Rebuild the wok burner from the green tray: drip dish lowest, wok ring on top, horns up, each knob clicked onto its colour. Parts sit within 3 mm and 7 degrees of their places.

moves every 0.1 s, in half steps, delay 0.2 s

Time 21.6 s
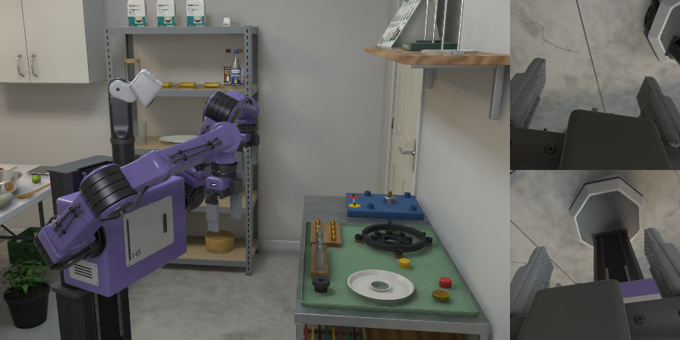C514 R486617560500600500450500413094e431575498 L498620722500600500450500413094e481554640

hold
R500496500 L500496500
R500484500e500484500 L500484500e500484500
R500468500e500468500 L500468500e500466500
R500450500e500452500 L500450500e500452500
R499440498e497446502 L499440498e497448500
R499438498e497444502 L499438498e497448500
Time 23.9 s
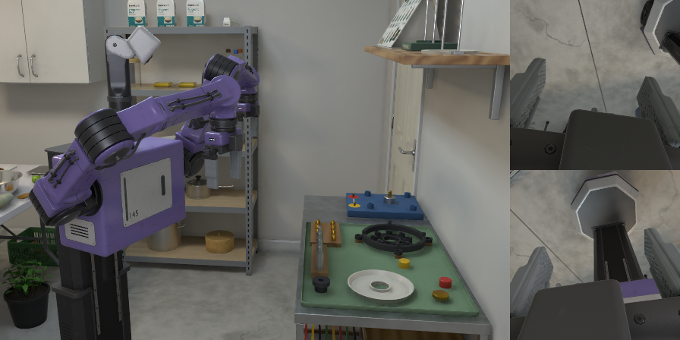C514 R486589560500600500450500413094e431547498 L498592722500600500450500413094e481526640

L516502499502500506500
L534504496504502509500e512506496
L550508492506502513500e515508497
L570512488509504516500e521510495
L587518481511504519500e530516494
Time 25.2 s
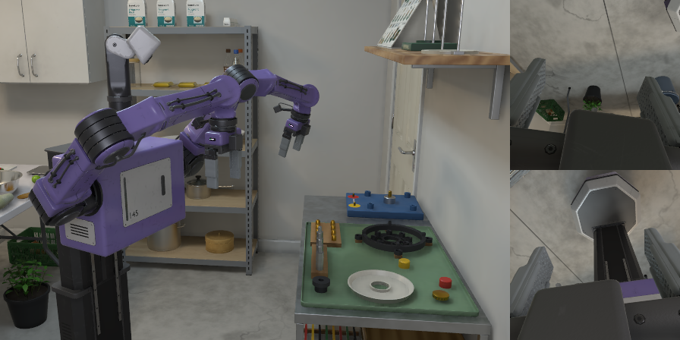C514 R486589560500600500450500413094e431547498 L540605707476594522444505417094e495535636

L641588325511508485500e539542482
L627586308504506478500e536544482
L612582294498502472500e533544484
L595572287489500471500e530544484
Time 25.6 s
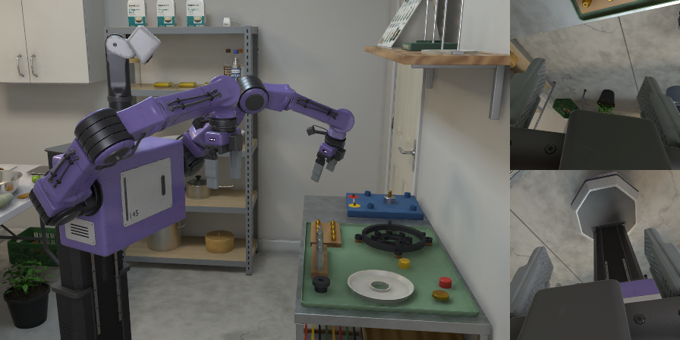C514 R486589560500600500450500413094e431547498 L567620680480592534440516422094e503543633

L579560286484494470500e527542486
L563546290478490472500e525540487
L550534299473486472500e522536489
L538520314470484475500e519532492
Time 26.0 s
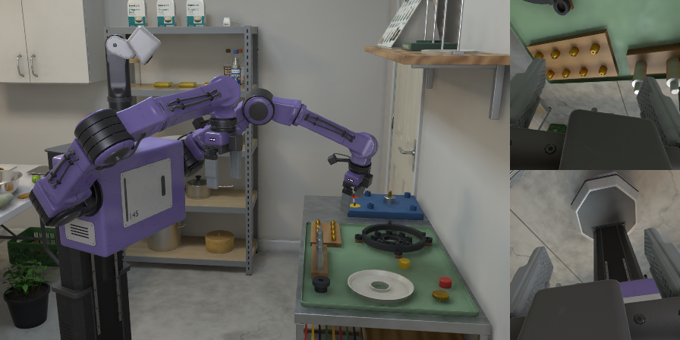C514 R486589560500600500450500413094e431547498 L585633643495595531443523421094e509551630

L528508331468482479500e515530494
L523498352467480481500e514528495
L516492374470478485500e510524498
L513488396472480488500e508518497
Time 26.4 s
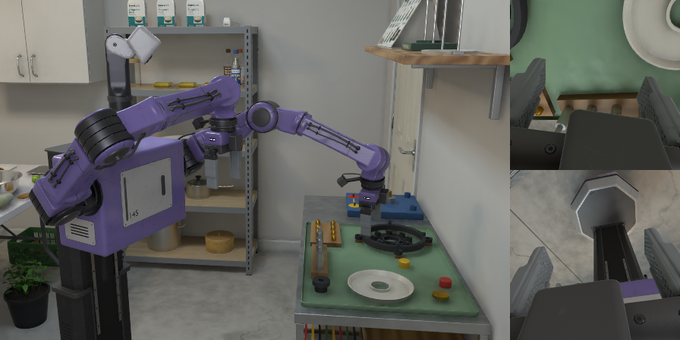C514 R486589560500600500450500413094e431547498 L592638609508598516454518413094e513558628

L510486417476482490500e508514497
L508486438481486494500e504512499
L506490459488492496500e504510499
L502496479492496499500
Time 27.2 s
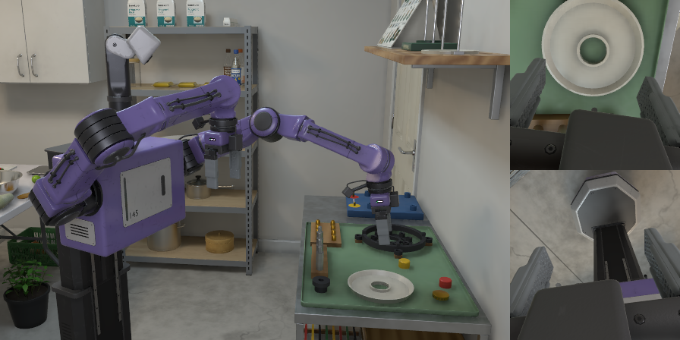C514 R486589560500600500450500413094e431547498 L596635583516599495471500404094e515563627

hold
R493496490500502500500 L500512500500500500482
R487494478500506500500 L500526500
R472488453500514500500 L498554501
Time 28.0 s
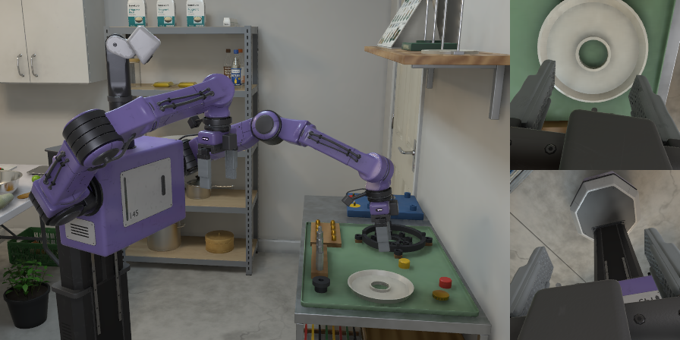C514 R481587553500600500444500417094e425547492 L596643584516599495471500404076e516566626

R439488403498540501500 L500578500
R440490408498542501500 L500554500
R441494409500542503500 L498536501
R441498409500542503500 L500518500
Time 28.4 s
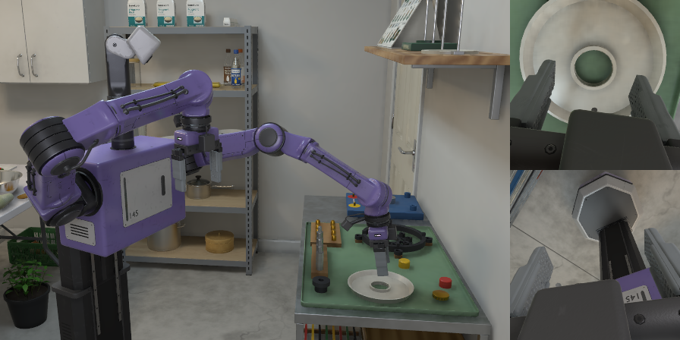C514 R471584536501600500426501432094e410549481 L596661583517599495471500404076e518575623

R442504406498542501500
R441508405498542501500
R439512403500542500500
R439514403500540500500
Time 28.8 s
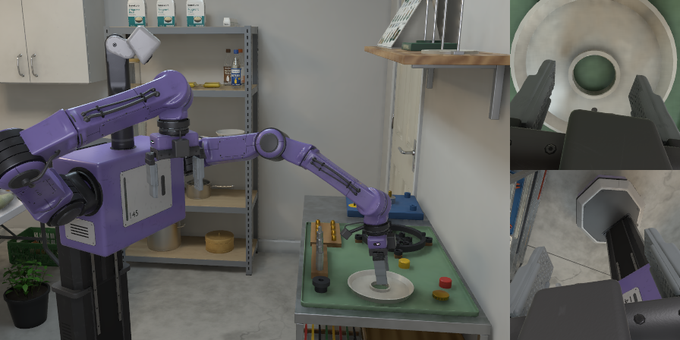C514 R460584519500600500411500454094e394554475 L596666583517598495471500404076e519578623

R441518405498536501500
R448518415498530501500
R456518431498524501500
R471514452498516501500
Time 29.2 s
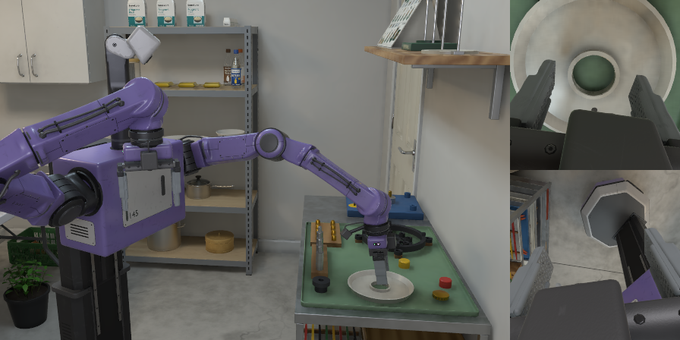C514 R449586502501600501403501477094e378563471 L596665583517598495471500404076e519578623

R481508469
R491504484498504501500
hold
hold
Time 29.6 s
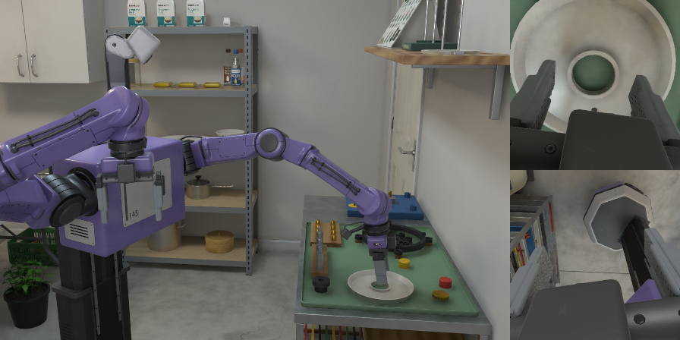C514 R443589492501600500401501488094e370569470 L596665583517598495471500404076e519578623

hold
L496516501
L494532502
L494540502
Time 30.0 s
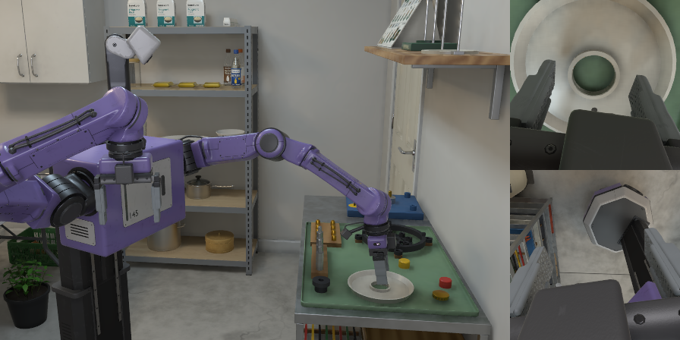C514 R443589491500600500401500489094e369569470 L596665583517598495471500404076e519578623

L497532500
L498520501
L500510500
hold
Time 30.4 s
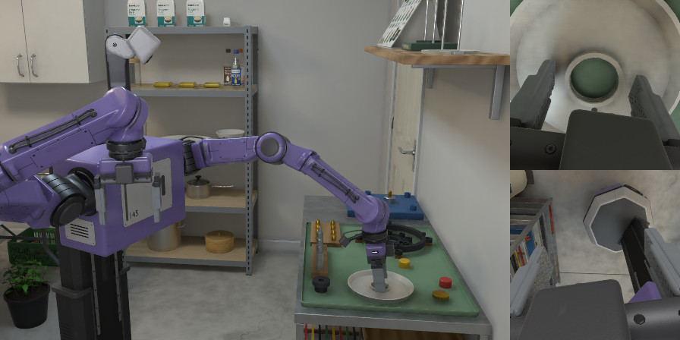C514 R443589491500600500401500489094e369569470 L595672583517598495471500404076e519580622

hold
hold
L500500500498500501460
L500500500498500501460
L498498501500500500460
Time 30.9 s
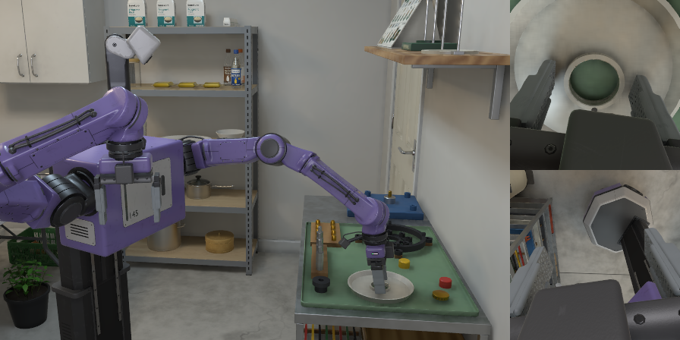C514 R443589491500600500401500489094e369569470 L595672583517598495471500404076e519581622

L498500501500500500490
L500492500500500500490
L500478500500500500490
L497462510500498500500
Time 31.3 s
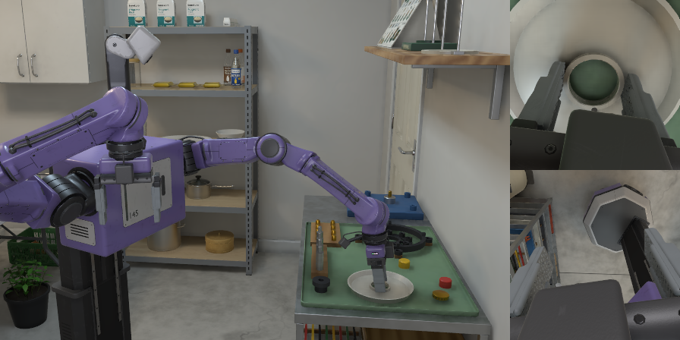C514 R443589491500600500401500489094e369569470 L595672583517598495471500404059e519581622

L490448524
L483438549500496500500
L476430570500494500500e486414561
L470426587500492500500e480410573
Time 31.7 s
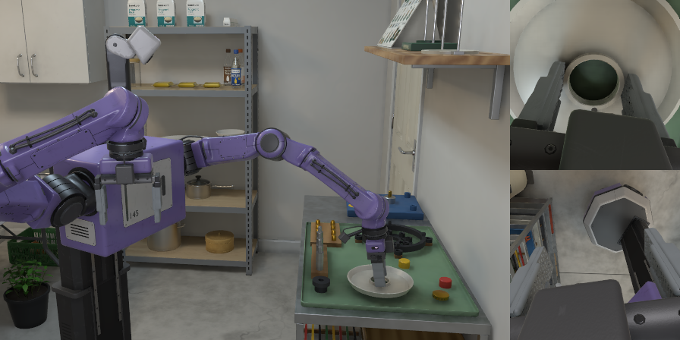C514 R443589491500600500401500489094e369569470 L594667585517598495472500404059e519576624

L467424592500490500500
L466426595501490502500
L465426596501490502500
L465438600501488502500
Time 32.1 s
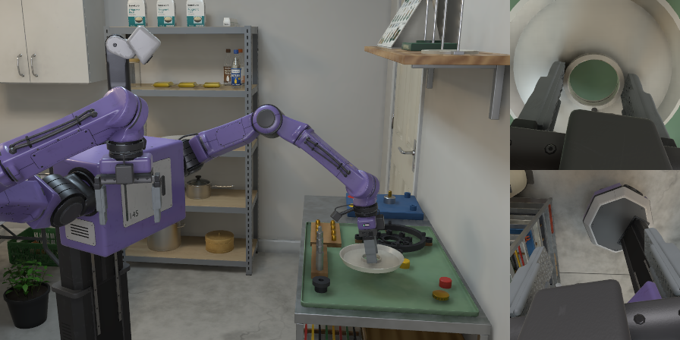C514 R443589491500600500401500489094e369569470 L590655599517598495476500403059e515560636

L463458607500488500500
L462478612500490500500
L462488612501492502500
L466494602501492502500
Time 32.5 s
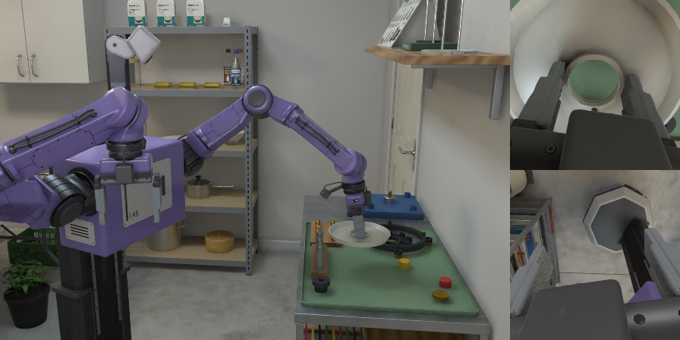C514 R443589491500600500401500489094e369569470 L584644616518598497482500402059e508548649

L469496585e470488558
L476496563500496500500e476492546
L484496543
L491496526500498500500
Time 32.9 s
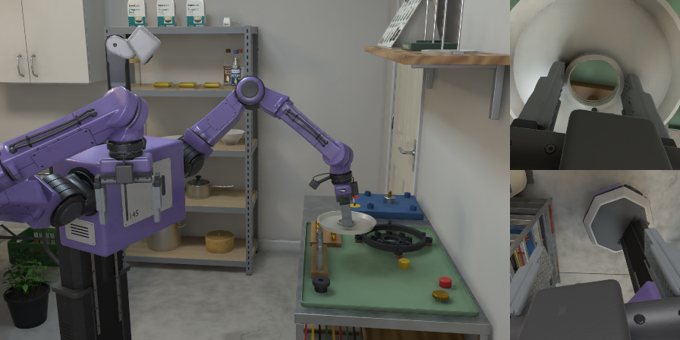C514 R443589492500600500401500489094e369569470 L578643635517598498487500401059e501543660

hold
hold
hold
hold
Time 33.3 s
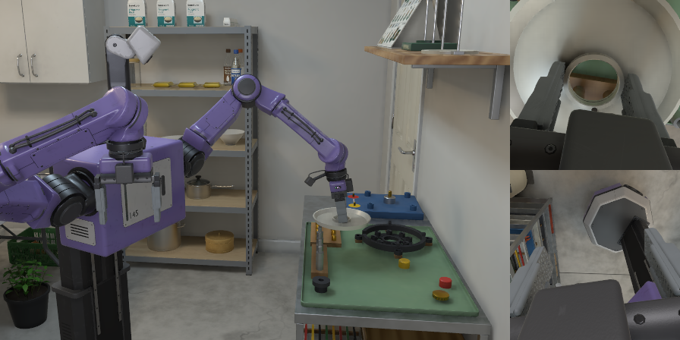C514 R443589492500600500401500489094e369569470 L576642641518598498488500401059e499543665

hold
B500500502
B500500506
B500500513
B500500521
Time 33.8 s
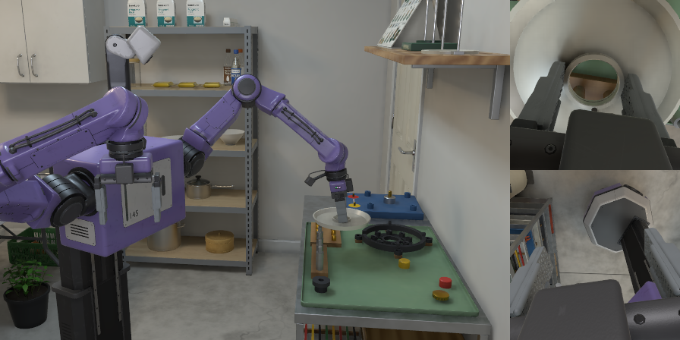C514 R443589491500600500401500489094e370569470 L576642641517598498488500401059e499543665

L500500503 B500500528
B500500534
R501500502 B500500540
L498498501 B500500546
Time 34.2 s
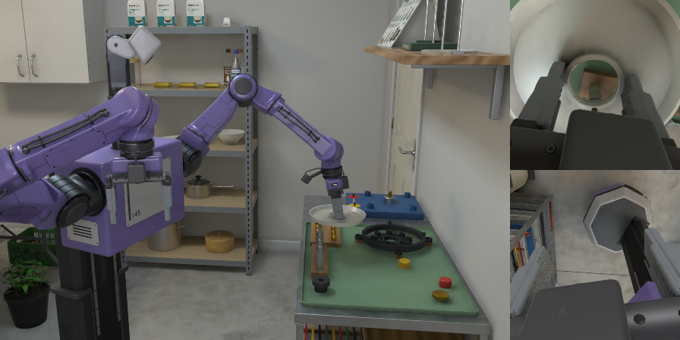C514 R449589494500600500401500483094e377569468 L573642651518598499494500400059e495543670

B500500552
L498498504 B500500557
B500500562
B500500566
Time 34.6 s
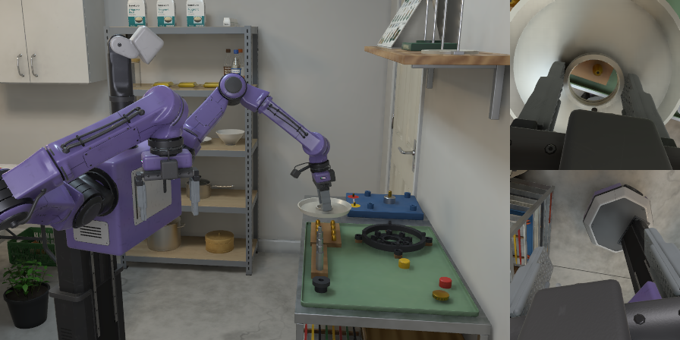C514 R463589501500600500405500470094e395569466 L564642673518598501508500400059e484543682

B500500571
B500500575
R500500500 B500500578
B500500580
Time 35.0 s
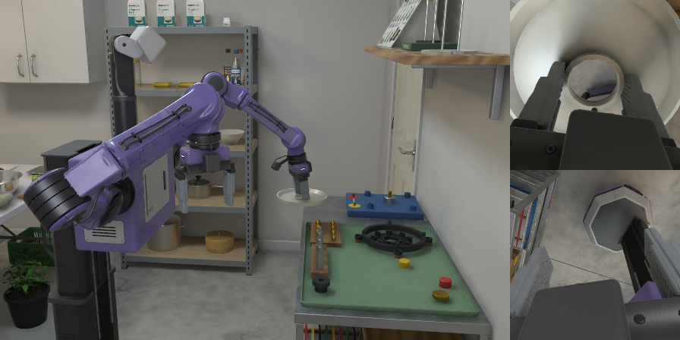C514 R481589514500600500412500452094e421569466 L546643704517598504527500404059e466543696

B500500582
R498498501 B500500583
B500500584
L497496500 B500500585
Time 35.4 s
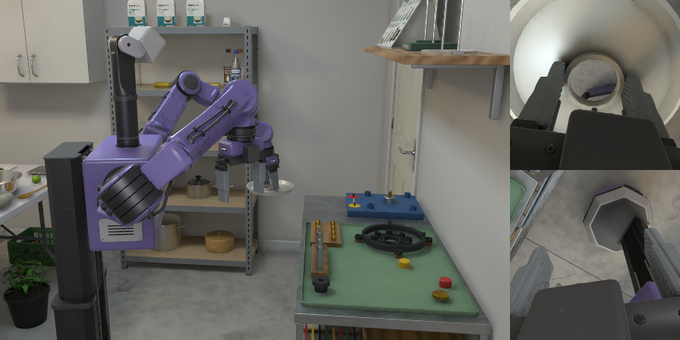C514 R499589535500600500427500432094e453569474 L517643734515598508549500413059e441543708

B500500585
R499500498 B500500584
B500500582
B500500580
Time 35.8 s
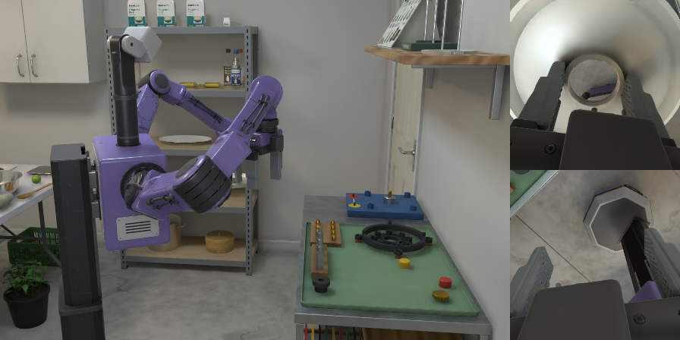C514 R512589561500600500446500416094e482569491 L478642758513598512570500428059e412543713

B500500578
B500500575
B500500571
L502498499 B500500566
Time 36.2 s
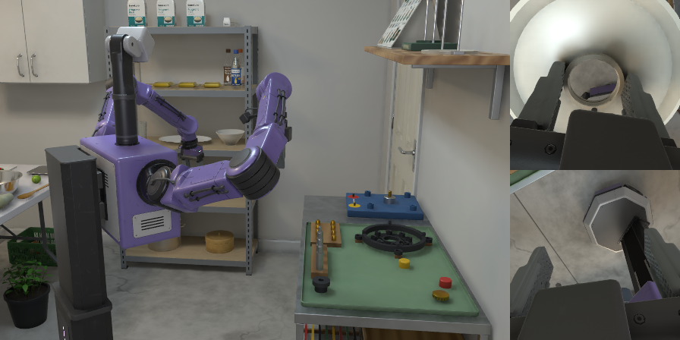C514 R518589588500600500468500405094e506569513 L437642772509598515585500447059e384543712

B500500562
R500500497 B500500557
B500500551
B500500545
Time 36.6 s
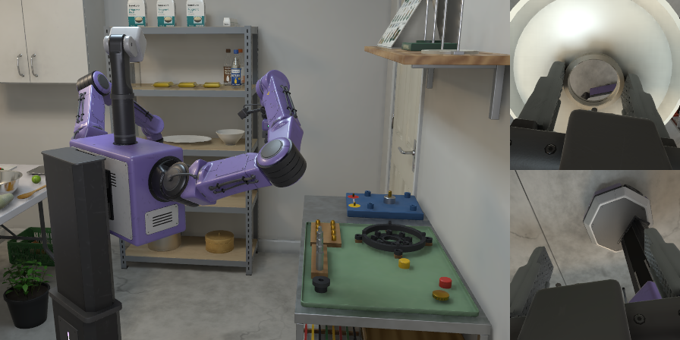C514 R517589612500600500488500401094e522569535 L402642775506598516594500466059e361543705

R500500497 L502498499 B500500540
B500500534
B500500527
B500500520
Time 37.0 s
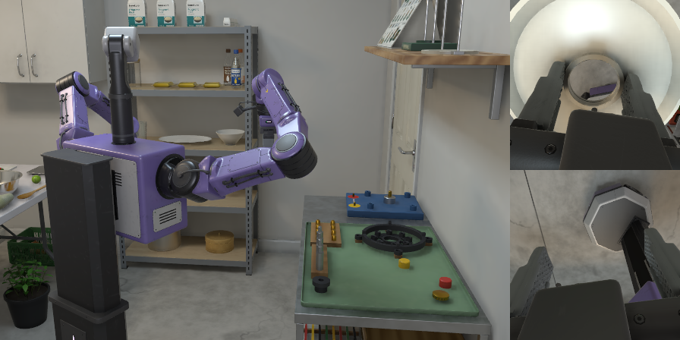C514 R514589627500600500502500400094e529569552 L377642772504598517598500480059e347543698

L502496499 B500500513
R502500496 L504496499 B500500506
B503500502
B509500500
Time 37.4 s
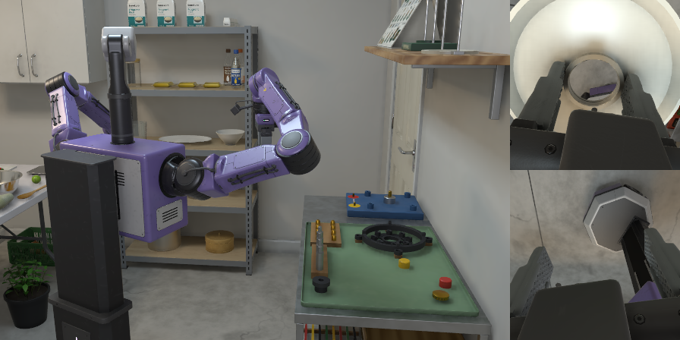C514 R512589634500600500509500400094e532569560 L366643770503598517599500486059e340543694

B516500499
L502502503 B524500499
R502502506498500501500 B533500499
B540500500
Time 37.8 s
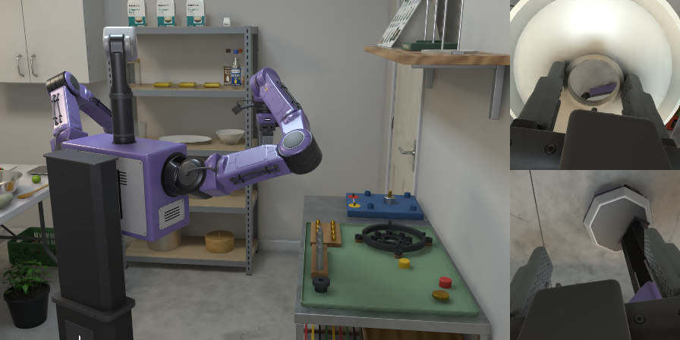C514 R514589637500600501509501400094e534569564 L367642773503598518599500486059e342543697

B546500500
B552500500
B557500499
B562500499
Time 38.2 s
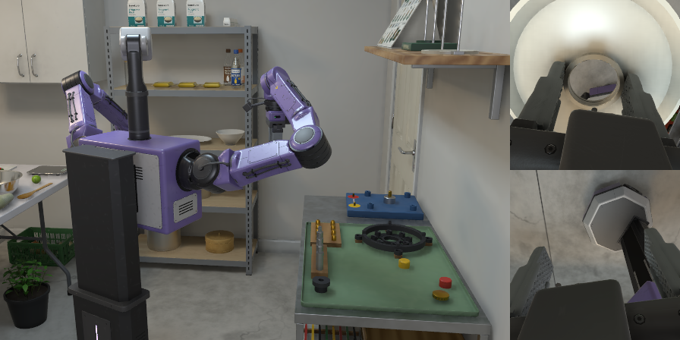C514 R522589651500600500509500400094e542569578 L376642787503598517599500486059e351543711

B565500499
B568500500
B570500500
B571500500
